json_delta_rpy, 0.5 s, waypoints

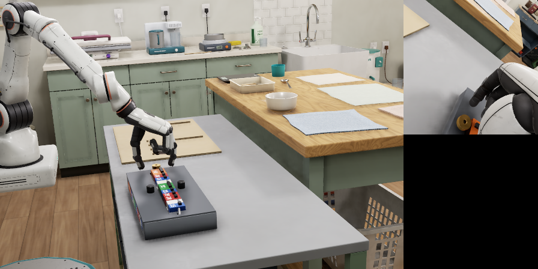R 520 -344 83, 0 0 -100, 100 2 0, 48, tips 24 19 176, 21 114 178, 9 62 105, -14 57 94, -31 56 84. Base. Camera 339 -1883 605, 20 94 -27, 97 -23 -5

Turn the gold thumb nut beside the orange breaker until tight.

{"arm": {"position": {"x": -22.0, "y": 9.2, "z": 0.2}, "rotation": {"roll": 0.0, "pitch": 3.0, "yaw": -0.1}, "grip": 0.36, "thumb": {"thumb_x": -2.4, "thumb_y": -0.4, "thumb_z": 0.0}, "index": {"index_x": -0.1, "index_y": 0.2, "index_z": 0.0}, "middle": {"middle_x": 0.0, "middle_y": 0.0, "middle_z": 0.1}, "ring": {"ring_x": 0.0, "ring_y": -0.1, "ring_z": -0.6}, "little": {"little_x": 0.2, "little_y": -0.1, "little_z": 0.1}}}
